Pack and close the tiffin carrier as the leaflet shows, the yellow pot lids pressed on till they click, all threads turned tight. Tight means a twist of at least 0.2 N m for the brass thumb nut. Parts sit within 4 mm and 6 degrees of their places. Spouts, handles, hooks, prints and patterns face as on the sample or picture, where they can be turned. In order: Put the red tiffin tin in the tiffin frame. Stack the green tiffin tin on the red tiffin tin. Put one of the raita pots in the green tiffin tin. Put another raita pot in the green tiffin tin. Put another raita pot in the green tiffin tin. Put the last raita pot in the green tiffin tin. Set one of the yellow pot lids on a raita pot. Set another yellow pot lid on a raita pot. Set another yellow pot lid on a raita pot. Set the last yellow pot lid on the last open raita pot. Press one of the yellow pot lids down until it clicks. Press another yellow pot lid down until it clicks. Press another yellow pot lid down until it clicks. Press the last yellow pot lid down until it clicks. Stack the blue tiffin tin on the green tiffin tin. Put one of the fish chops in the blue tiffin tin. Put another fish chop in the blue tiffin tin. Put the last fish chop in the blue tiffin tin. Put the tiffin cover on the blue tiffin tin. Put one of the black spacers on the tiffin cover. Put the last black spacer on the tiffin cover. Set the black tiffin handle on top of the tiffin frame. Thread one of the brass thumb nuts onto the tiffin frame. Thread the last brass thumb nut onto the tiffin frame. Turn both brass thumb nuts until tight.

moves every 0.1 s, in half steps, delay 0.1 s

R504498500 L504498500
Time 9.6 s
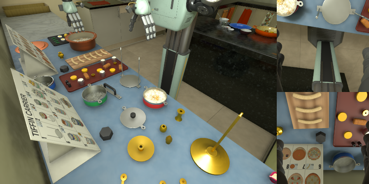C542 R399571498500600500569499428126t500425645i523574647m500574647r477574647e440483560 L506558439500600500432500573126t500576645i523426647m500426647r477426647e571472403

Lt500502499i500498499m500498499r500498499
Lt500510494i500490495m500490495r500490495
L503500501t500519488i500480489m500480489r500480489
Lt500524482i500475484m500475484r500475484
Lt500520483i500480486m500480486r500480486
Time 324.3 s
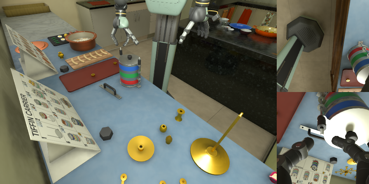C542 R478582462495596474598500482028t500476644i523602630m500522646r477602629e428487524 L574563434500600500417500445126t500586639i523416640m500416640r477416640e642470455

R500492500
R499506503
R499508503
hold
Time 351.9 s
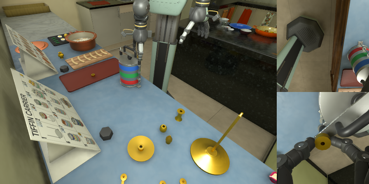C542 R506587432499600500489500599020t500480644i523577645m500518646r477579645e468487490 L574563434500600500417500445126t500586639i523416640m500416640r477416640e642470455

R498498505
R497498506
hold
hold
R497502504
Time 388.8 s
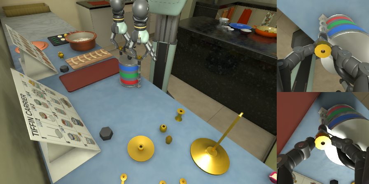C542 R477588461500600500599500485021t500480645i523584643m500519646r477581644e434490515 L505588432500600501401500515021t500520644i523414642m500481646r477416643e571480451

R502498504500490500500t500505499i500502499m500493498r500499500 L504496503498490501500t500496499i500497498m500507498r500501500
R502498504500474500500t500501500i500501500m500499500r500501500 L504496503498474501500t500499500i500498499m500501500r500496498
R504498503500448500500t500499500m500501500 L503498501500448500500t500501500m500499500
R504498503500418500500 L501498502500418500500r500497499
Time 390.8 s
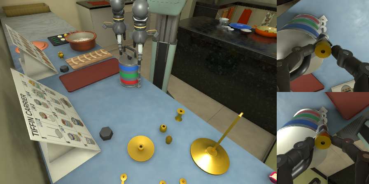C542 R477588461500600500498500600024t500479645i523602630m500520647r477600632e438481515 L505588432500600500502500400025t500522645i523398629m500480646r477397629e575492445

R502498504500582500500t500507497i500497503m500489496r500499501 L501498502500582500500t500496499i500503502m500506498r500502502e490478512
R501498502500602500500t500510497i500494505m500486495r500495504e497516495 L503498501501602502500t500492497i500506505m500511496r500506505
R501498502501608502500t500509497i500494505r500493505 L504498503501608502500t500491497i500506505m500513495r500508506
R504498503501608502500t500510497i500494505m500486495r500493505 L505498502498608501500t500491497i500506505m500514495r500507506
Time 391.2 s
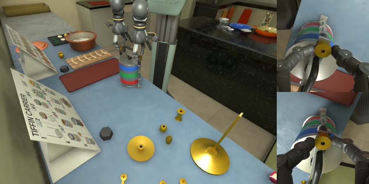C542 R477588461500600500558500582022t500480645i523599633m500519646r477597634e436484515 L505588432500600500442500419022t500521644i523401632m500481646r477400632e574487447

R502498504500610500500i500494505r500493505e495518498 L504496500500608500500t500491497i500506505r500506505
R502498504500610500500i500493505r500493504 L503496501500608500500i500507505r500507505
R502496504500610500500i500493505r500493504 L503496501501608502500i500507504
R502498504500584500500 L503496501501584502500i500507504e492492506
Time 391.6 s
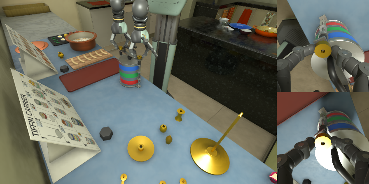C542 R477588461500600500599500513021t500480645i523591638m500519646r477588640e434488515 L505588432500600500401500487022t500520644i523408638m500481646r477409638e571481450

R503498501500540500500i500496502r500494503 L502496499500542500500i500507504r500505503
Lt500493498i500507504m500511497r500506503
Rr500495503 Lt500492498i500507504m500513496r500506503
Ri500496502r500496502 Lt500491497i500507503m500514495r500505502
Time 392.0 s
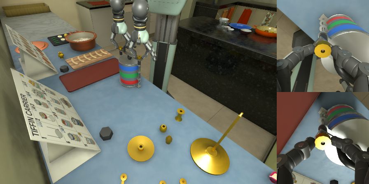C542 R477588461500600500599500485021t500480645i523586641m500519646r477581644e434490515 L505588432500600501401500516022t500520644i523417643m500481646r477416642e570480451

R504498503500492500500t500505499i500498501m500493498r500499500 L503498501499490503500t500496499i500501501m500507498r500500501
R502498504500476500500t500499500i500501500m500499500r500502499 L503498501499474503500t500501500i500496498m500501500r500496498
R502498504501448502500i500502499m500501500 L503496501500446500500m500499500r500497498
R504498503501416502500e511484494 L503498501500414500500t500501500r500498498
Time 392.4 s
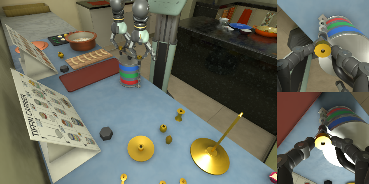C542 R477588462500600500600500498023t500479645i523586642m500520646r477581644e434490515 L505588432499600500400499502024t500522645i523418643m500480646r477414642e571480451

R503498501500396500500t500499500m500501500 L504500503500398500500m500499499
R503496501499390498500t500499500 L504500503499392498500t500502500r500496497
R503498501500390500500t500497500m500502500e510482497 L502498504499390498500m500499500r500496498
R503498501498392501500 L502498504500390500500m500499500
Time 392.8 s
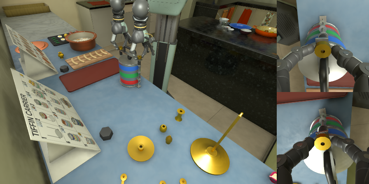C542 R477588462500600500573500568026t500477645i523586641m500521646r477582643e435487515 L505588432500600500427500432026t500523645i523416642m500479646r477418644e574486447

R503498501498390501500e511478499 L504500503500390500500i500496497r500494496
R503498501500390500500i500508495r500510494 L503500501500392500500t500501500i500493496m500499500r500491494e499524494
R504498503500416500500i500512492m500501500r500513492 L503498501499416498500i500489493r500490493
R504498503500460500500i500511492r500513491 L504498503499458498500t500501500i500490494
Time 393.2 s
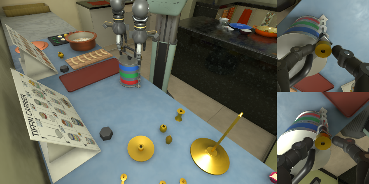C542 R477588461500600500501500600029t500475645i523590639m500522646r477586641e437482514 L505588432499600500498500400028t500524645i523411639m500478646r477414642e575492445

R501498502500490500500i500508494r500511492 Li500491493m500499501r500486489
Ri500504496r500509493 Lt500501500i500493494
Ri500507494 Li500496496
Rt500504500i500505495m500497500r500503497 Lt500496500i500495495m500503500r500492493
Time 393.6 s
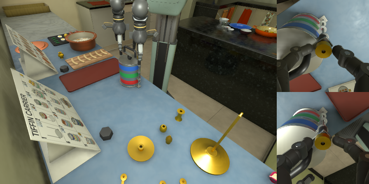C542 R477588461500600500491500600030t500475645i523597634m500523647r477600631e438481514 L505588432500600500509500400030t500525645i523403634m500477647r477404635e575493444

R504498503500504500500t500506500m500495500 L503498501501506502500t500495500m500506500
R502498504500514500500 L501498502501514502500t500495500
R502498504500524500500t500502500m500499500r500502498 L501498502500524500500t500499499m500502499r500497497e492490506
R502498504500548500500t500504498i500499501m500494498r500502498 L501498502500548500500t500496498i500497497m500507497r500499499
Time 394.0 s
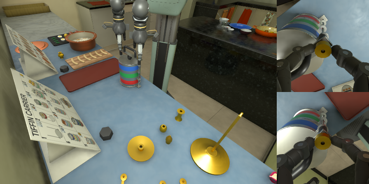C542 R477588461500600500498500600024t500479645i523602629m500520647r477599633e438481515 L505588432500600500502500400024t500522645i523402633m500480647r477400632e575493444

R502498504500578500500t500508497i500496503m500489496r500499500 L504498503500578500500t500492497i500501500m500512495r500502502
R501500502500596500500t500510496i500494505m500486495r500496503e495516496 L504498503500598500500t500491497i500503503m500514495r500505504
R501498502500604500500i500494505r500495504 L503498501501604502500t500491497i500504503r500506505
R501498502501604502500t500510497i500494505m500487496r500496503 L503496501501604502500i500504503r500507505
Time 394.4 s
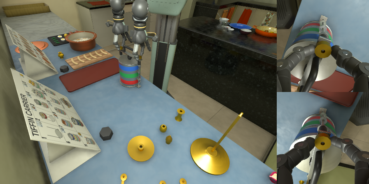C542 R477588461500600500555500583021t500479645i523598632m500519646r477594637e436484515 L505588432500600500444500417022t500521644i523406636m500481646r477404635e574488446

R501498502501604502500i500493505r500497502 L503498501499604503500m500514495
R502498504500604500500i500493504m500486495e496516497 L503498501498606501500i500504503r500504503e485470519
R502498504500604500500i500493504 L501496502500606500500r500505503
R502498504500582500500i500493504r500501499 L501496502500582500500
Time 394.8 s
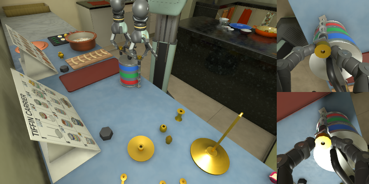C542 R477588461500600500598500520021t500480645i523590638m500519646r477588641e434488515 L505588432500600500402500482021t500520644i523410639m500481646r477410639e572482449

R501498502500540500500 L503498501501538502500r500502501e498500501
Ri500495503 Lr500503501
R504498503i500495503r500503498 L503496501500500500500r500503502
hold
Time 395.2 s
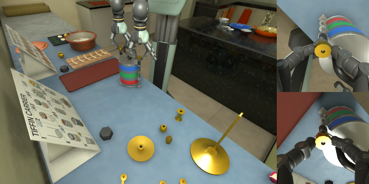C542 R477588461500600500600500492021t500480645i523584641m500519646r477585643e434490515 L505588432500600501400500509021t500520644i523411640m500482646r477414642e571480451

Ri500495503 Lr500504502
Lr500501500
R503498501500496500500t500507498m500489497r500503498 L504498503500498500500t500494498m500510497
R503498501500482500500t500502499i500501499m500496499r500501500 L504498503498484501500t500498499m500503499r500498499
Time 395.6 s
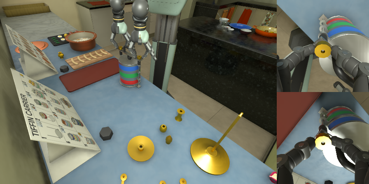C542 R477588461500600500600500493021t500480645i523579644m500519646r477585642e434490515 L505588432500600501400500509021t500520644i523411640m500482646r477418643e571480451

R502498504500464500500t500499500i500502499m500501500 L501496502498464501500t500501500m500499500
R502498504498434501500e511488494 L501498502500434500500r500499500
R503498501498408501500t500499500i500502499m500501500 L503498501500406500500t500501500
R504498500500398500500t500499500r500498501 L504498503500398500500t500501500m500500499
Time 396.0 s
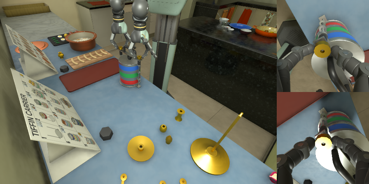C542 R477588462500600500595500531025t500479645i523581644m500521647r477586642e434488515 L505588432500600500404500471025t500522644i523411640m500479646r477416642e572482450

R503498501500398500500t500496500i500503498m500502500r500501500e512482496 L504500503500396500500t500502500m500499500
R503496501500396500500r500502499 L504500503500394500500t500502500
R504498503500394500500 L504498503500394500500m500499500
R504498503500396500500i500508496r500507495 L504498503499394498500i500494496m500499500r500493495
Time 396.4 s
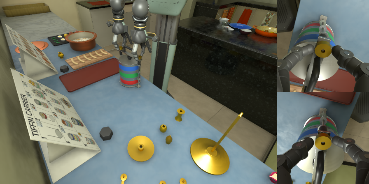C542 R477588462500600500546500589029t500476645i523583642m500523647r477587641e436484515 L505588432499600500454500411027t500523644i523411640m500478646r477416643e574489446

R503498501498404501500i500513492r500510493e512482496 L502500504499402498500m500499500r500490493e496518497
R501498502498440501500i500514491 L501500502500440500500t500501500m500499500r500489493
R502498504500478500500i500511492r500507495 Li500495496r500488491
Ri500508494 Lr500491493
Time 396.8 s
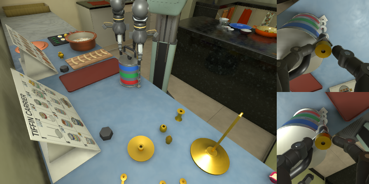C542 R477588462500600500491500600031t500475645i523596635m500523647r477594636e438481515 L505588432500600500509500400029t500524644i523407637m500478646r477406636e575493445

Rr500504497 L502498504498500501500i500496497m500499500r500494494
Rr500504496 Li500496497r500496497
R503498501i500501499r500504496 L503498501500500500500
Rr500504496 Li500496496
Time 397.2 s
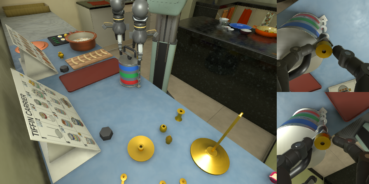C542 R477588462500600500491500600031t500475645i523602630m500523647r477597634e438481514 L505588432500600499509500400030t500525644i523404635m500477646r477398630e575493444

Rr500504497 Li500496496
Rt500502500m500498500r500506495 Lt500499500i500494495m500501500
R504498503500502500500t500505500m500495500 L504498503500504500500t500496500m500504500
R504498503500506500500 L504498503500508500500
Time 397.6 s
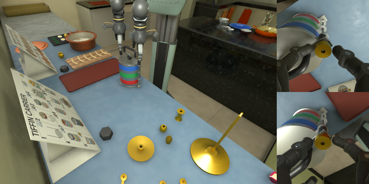C542 R477588462500600500491500600029t500475645i523601631m500522647r477600632e438481514 L505588432500600500509500400030t500524644i523402633m500477646r477398629e575493444

R503498501500518500500t500505500m500495500 L504498503500518500500m500504500
R501500502500534500500t500503499m500496499 L502498504500534500500t500501500m500500501
R501500502500564500500t500506498i500499501m500490496r500498502 L501498502500564500500t500497499i500501500m500505498r500501501
R504498503500590500500t500509497i500495504m500485494r500494505e495516496 L501498502501592502500t500493498i500503503m500510496r500504504e490474512
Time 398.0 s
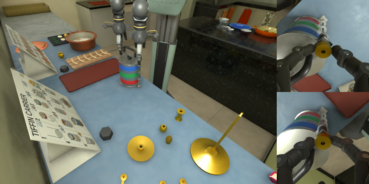C542 R477588462500600500512500599023t500479645i523601631m500519647r477602629e437482514 L505588432500600500487500401025t500523645i523398630m500480647r477398629e575492445

R502498504500600500500t500509497i500493506r500492507 L503498501501602502500t500491497i500507506m500514495r500506505
R503498501500604500500t500510497i500492506m500485495r500493506 L504498500500604500500i500507505m500512496r500507506
R503498501501604502500i500494505r500494505e497516495 L504498500500606500500t500491498i500507505m500513496r500506505
R501498502501604502500i500494504r500494504 L504496500501608502500t500492498i500506504r500506505
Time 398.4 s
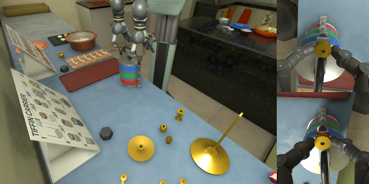C542 R477588462500600500577500564021t500479645i523594637m500518646r477595636e435486515 L505588432500600500422500438022t500521644i523406636m500481646r477403634e573486448

R501498502500604500500i500494504r500495504 L504496500501606502500i500507504r500506505
R503498501500598500500e495516498 L503498501498598501500i500507504
R504498503500560500500i500495503r500496503 L503498501498560501500i500507504r500504502
R502498504500522500500 L503498501501522502500i500507504
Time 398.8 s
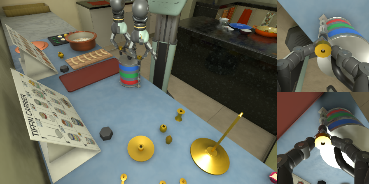C542 R477588461500600500600500496021t500480645i523588641m500519647r477590639e434489515 L505588432500600500400500507022t500521645i523413641m500481646r477411640e571480451

Rr500499501 Li500507503
Ri500498501
R504498503501496502500t500507498m500488496 L503498501500496500500t500494498i500502501m500510497r500496498
R504498503500482500500t500502499i500499500m500496499 L503498501500482500500t500498499i500498499m500503499r500498499
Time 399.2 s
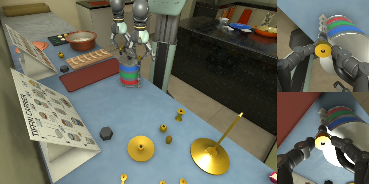C542 R477588462500600500600500493021t500480645i523585642m500519647r477587641e434490515 L505588432500600501401499511022t500521645i523421644m500481646r477416643e571479451

R503498501500464500500t500499500i500501499m500501500r500501500 L503498501498462501500t500501500i500496499m500499500r500499499
R501498502498434501500 L503498501497432499500i500497499
R503498501498408501500t500499500m500501500e510484497 L503498501499408498500t500501500
R503498501500398500500t500499500i500501500 L502498504500398500500t500501500m500499500r500503502
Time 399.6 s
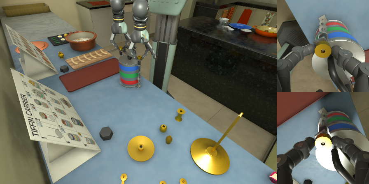C542 R477588462500600500595500531025t500478645i523585642m500521647r477587641e434489515 L505588432500600500404500472025t500522645i523417643m500480646r477415642e572482450

R504498503500396500500t500497500m500502500r500500501 L502500504500394500500t500503500i500498499m500498500r500500501
R504498503500396500500t500497500m500503500r500499501e510482497 L503500501500394500500m500498500
R503498501500394500500r500499501 L504500503500392500500i500495497r500494496
R503496501500396500500i500502499r500501499 L504498503500394500500i500489493r500489493
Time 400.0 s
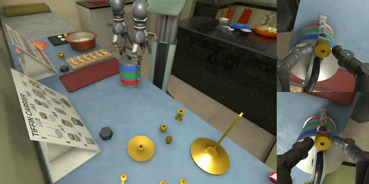C542 R477588462500600500545500589029t500476645i523586642m500523647r477588641e436484515 L505588432500600500453500412029t500524645i523416642m500478646r477416643e574488446

R504498503500404500500i500509494r500506495 L504498503499402498500i500488492m500499500r500485489
R501498502498440501500i500509493r500509493e508488498 L501498502499440498500i500488492r500488491
Ri500508494 L501498502500478500500i500491493r500493494
Ri500508493r500514489 Li500494495
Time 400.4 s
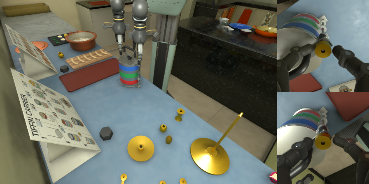C542 R477588461500600499490500600031t500475645i523593637m500524647r477589640e438481514 L505588432500600500509500400030t500525645i523402634m500477646r477406636e575494444

R504498503i500508493 Li500496497r500496497
Rt500502500i500507494m500497500r500511491 L504500503t500499500m500502500r500491493
R504498503500502500500t500505500m500494500 L504500503500504500500t500496500m500505500
R504500503500508500500 L504500503500508500500
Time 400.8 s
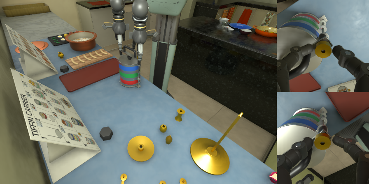C542 R477588462500600499491501600029t500476645i523601630m500523647r477599632e438481515 L505588432500600500510500400030t500525645i523399631m500477646r477402633e575494444

R504500503500518500500t500501499m500498499 L502498504498520501500t500496500m500505500
R503498501500534500500t500504499i500499501m500494498r500501499 L502498504498534501500t500500501m500501500
R503498501500564500500t500507497i500496504m500489495r500497502 L504498503500564500500t500496499i500499499m500506498r500499499e493482508
R501498502500590500500t500510497i500494505m500485495r500494505 L501498502501594502500t500493498i500502502m500511496r500502502
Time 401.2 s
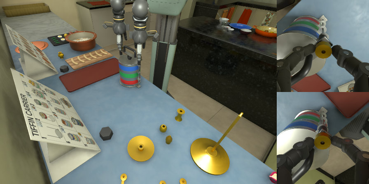C542 R478588462500600500511500599023t500478645i523602629m500519647r477601631e437482515 L505588432500600499489499401025t500523645i523399631m500481647r477399631e575493444

R501498502500600500500i500494505m500486495r500492506e495518496 L501498502501606502500t500490496i500506505m500514494r500506505
R504498503500602500500i500494505r500494504 L503498501500608500500i500508506m500513495r500507506
R504498503500604500500i500494505r500496503 L503496501500610500500t500491497i500508506m500514495r500508506
R502498504500604500500i500493505e495518496 L501496502500608500500i500506504e487470518
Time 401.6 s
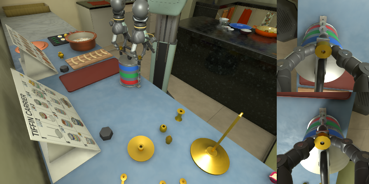C542 R478588461500600500582501557021t500479645i523595635m500518646r477588641e435487515 L505589432500600500415500447021t500521644i523407637m500482646r477407637e573486448

R502498504500604500500i500493505r500501499 L501496502501608502500i500506504r500504502
R502498504500598500500 L504496503501600502500i500506504m500515495
R502498504500562500500i500496503 L504496503500564500500
Rr500497502 L502496504500522500500
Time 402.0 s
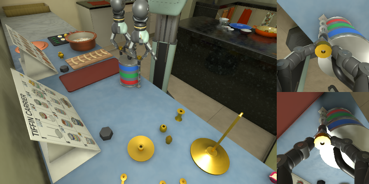C542 R478588461500600500600500497021t500479645i523589640m500518646r477588640e434490515 L505588432500600501400500509021t500521645i523412641m500482646r477414642e571481450

Ri500499501r500495503
Ri500501499
R504498503500498500500t500507498i500501499m500490497r500499501 L502496504500496500500t500493498m500511496r500496498
R502498504500484500500t500502499i500501500m500496499r500502499e507490496 L502496504500482500500t500498499m500504499r500499499
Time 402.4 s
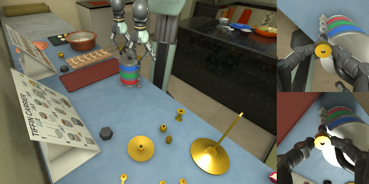C542 R478588461500600500600500494021t500479645i523586642m500518646r477584643e433490515 L505588432500600501401500513021t500521645i523414642m500482646r477416643e571480451

R502498504500462500500t500499500m500501500r500503498 L502498504498464501500t500501500m500499500r500499500
R504498503500434500500 L502498504498434501500r500501501
R503498501500410500500t500499500i500501499m500501500r500504497 L504498503500406500500t500501500r500503502
R503498501500398500500t500499500r500505497 L503498501500392500500t500501500m500500499r500503502
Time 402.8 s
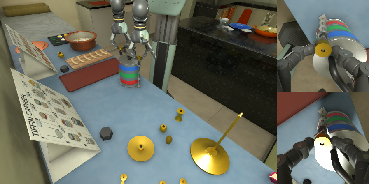C542 R478588462500600500595500531025t500477645i523587641m500520646r477584643e434488515 L505588432499600500403499475025t500522645i523414642m500480647r477414642e572482449

R503498501500398500500t500498500i500500501m500502500r500504497e512482496 L504500500500392500500t500503500i500497498m500497500r500498498e502528487
R504498500500398500500r500505497 L504500500500392500500t500503500m500496500
R503498501500396500500r500501499 L503498501499392498500t500503500m500497500
R501498502498396501500i500505496m500502500r500506496 L504498503499392498500t500501500i500493495r500490493
